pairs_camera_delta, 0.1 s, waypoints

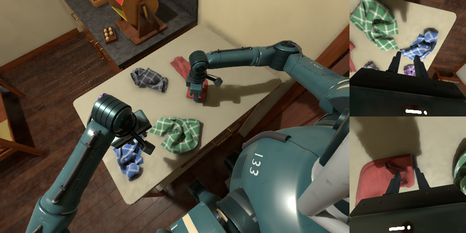R 102 -102 764, 8 43 90, -17 89 -42, 39. L -119 68 527, 3 36 93, -83 54 -17, 35. Base. Camera 1505, -9 -43 -90

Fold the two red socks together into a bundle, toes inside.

R: position x=+0 y=+1 z=+3 rotation rx=-0.2 ry=+0.3 rz=+0.2 | L: position x=+1 y=+0 z=+0 rotation rx=-0.2 ry=+0.3 rz=+0.5 | base forward=+0 left=-1 turn_left=+0.0
